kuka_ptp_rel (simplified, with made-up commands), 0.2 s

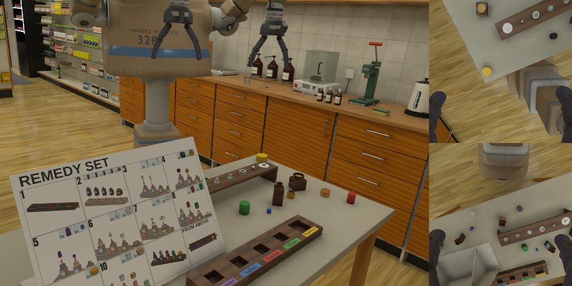R joints 129 -9 -100 77 -84 41 85, 347 -16 437, 0 0 -100, 0 100 0, 126, tips 0 -74 146, 0 74 147. L joints -26 146 35 115 -60 40 -113, 344 325 417, 0 0 -100, 0 -100 0, 126, tips 0 75 146, 0 -74 147. Torso joints 685. Base. Camera 1454 -332 547, -87 37 -33, 37 93 6

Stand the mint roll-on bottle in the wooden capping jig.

R: PTP_REL {A1 -0.09, A2 0.13, A3 -0.18, A4 -0.08, A5 0.06, A6 0.01, A7 -0.23}
L: PTP_REL {A1 -0.26, A2 0.27, A3 0.09, A4 -0.30, A5 0.06, A6 0.07, A7 0.03}
SET_base({forward 3.6, left -3.6, turn_left 0.68})
